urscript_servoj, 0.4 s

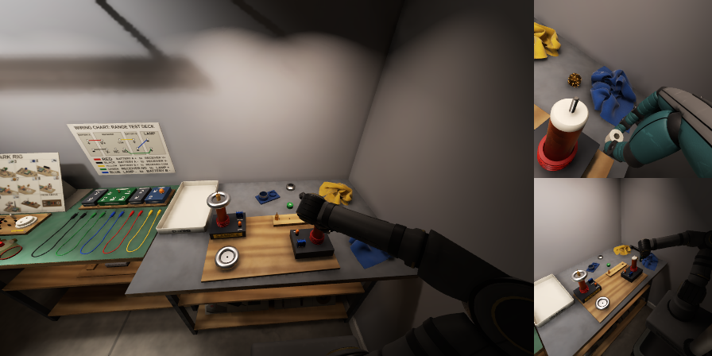R joints 88 44 113 126 -78 92 138, 413 -80 1025, 29 1 -96, 5 -100 0, 4, tips 13 28 104, 14 51 105, 6 38 53. Torso joints 521. Base. Head -3 34. Camera 27 153 1512, 82 -5 -56, -6 -100 0
servoj([1.5327, 0.7612, 1.9657, 2.1969, -1.3690, 1.6107, 2.4129])
rq_move(244)
set_thumb([0.013, 0.028, 0.104])
set_index([0.014, 0.051, 0.105])
set_middle([0.006, 0.038, 0.053])
set_torso([0.521])
set_base([0.000, 0.000, 0.0000])
set_head([-0.0591, 0.5992])

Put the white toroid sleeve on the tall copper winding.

servoj([1.3733, 0.7149, 1.8846, 1.9203, -1.3692, 1.6231, 2.2094])
rq_move(255)
set_thumb([0.014, 0.038, 0.101])
set_index([0.015, 0.042, 0.102])
set_middle([0.006, 0.038, 0.052])
set_base([0.000, 0.000, -0.0002])
set_head([-0.0614, 0.5993])
